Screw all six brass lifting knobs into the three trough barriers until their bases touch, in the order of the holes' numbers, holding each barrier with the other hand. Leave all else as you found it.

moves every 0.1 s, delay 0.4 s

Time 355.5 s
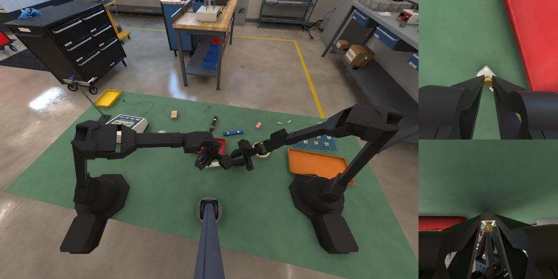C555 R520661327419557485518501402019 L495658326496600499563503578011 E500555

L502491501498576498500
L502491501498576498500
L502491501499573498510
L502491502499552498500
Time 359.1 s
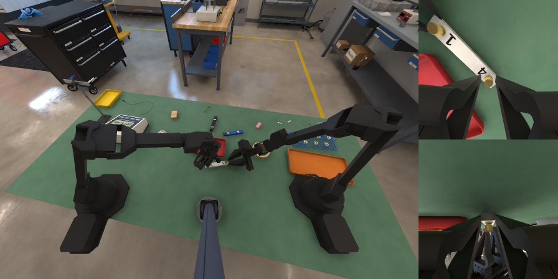C555 R520661327419557485518501402019 L495659326496600499453498412021 E500555

hold
L503490502501499497479
hold
hold
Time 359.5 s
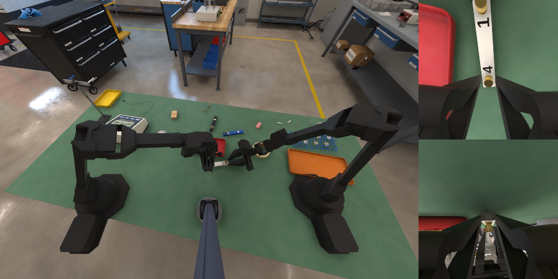C555 R520661327419557485518501402019 L495659326496600499507500400021 E500555

L503490502501499498500
L503490502501503498500
L503490502500524498500
L503490502499549498500
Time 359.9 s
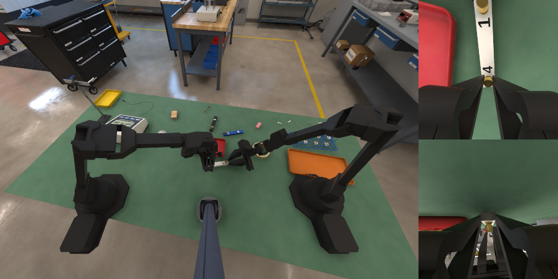C555 R520661327419557485518501402019 L495659326496600499508499400011 E500555

L503490502499567497500
L503490502499574497500
L503490502499576497500
L503490502498577497500
L503490502498577498500
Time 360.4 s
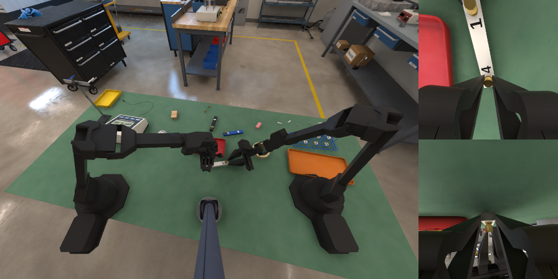C555 R520661327419557485518501402019 L495659326496600499486499401010 E500555

L503490502498576498500
L503490502498576498500
L502491502498576498500
L502491502498577498500
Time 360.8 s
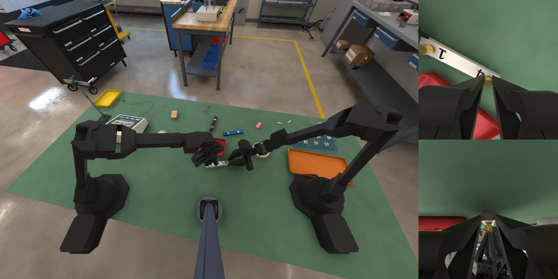C555 R520661327419557485518501402019 L495659326496600499415496448010 E500555

L502491502498577498500
L502491502498577498500
L502491502499576498500
L502491503499576498500
